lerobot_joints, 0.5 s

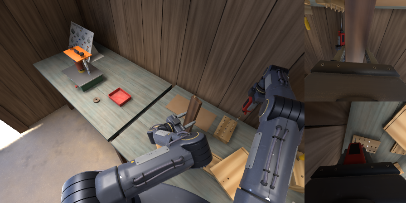R joints 9 64 -26 33 5 76 77, 657 -412 219, 4 -2 -100, -99 14 -4, 42. L joints -54 104 -53 100 3 -95 -139, 540 -96 164, 65 -76 1, 76 65 0, 60. Torso joints 590. Base. Head 12 49. Camera 50 14 840, 64 14 -76, 21 -98 0
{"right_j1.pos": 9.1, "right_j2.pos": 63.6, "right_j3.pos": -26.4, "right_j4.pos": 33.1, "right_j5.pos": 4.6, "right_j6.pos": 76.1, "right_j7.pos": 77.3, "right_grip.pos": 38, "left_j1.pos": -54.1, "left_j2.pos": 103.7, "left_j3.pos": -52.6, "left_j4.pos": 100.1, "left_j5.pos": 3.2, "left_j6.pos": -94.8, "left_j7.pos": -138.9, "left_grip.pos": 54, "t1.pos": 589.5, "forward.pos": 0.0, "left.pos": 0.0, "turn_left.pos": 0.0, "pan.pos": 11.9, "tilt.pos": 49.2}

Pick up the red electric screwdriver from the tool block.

{"right_j1.pos": 7.7, "right_j2.pos": 61.4, "right_j3.pos": -26.0, "right_j4.pos": 32.4, "right_j5.pos": 3.8, "right_j6.pos": 79.4, "right_j7.pos": 74.2, "right_grip.pos": 29, "left_j1.pos": -55.2, "left_j2.pos": 99.3, "left_j3.pos": -53.7, "left_j4.pos": 103.7, "left_j5.pos": -0.5, "left_j6.pos": -94.2, "left_j7.pos": -134.0, "left_grip.pos": 45, "t1.pos": 589.5, "forward.pos": 0.2, "left.pos": 0.1, "turn_left.pos": 0.0, "pan.pos": 11.9, "tilt.pos": 49.2}
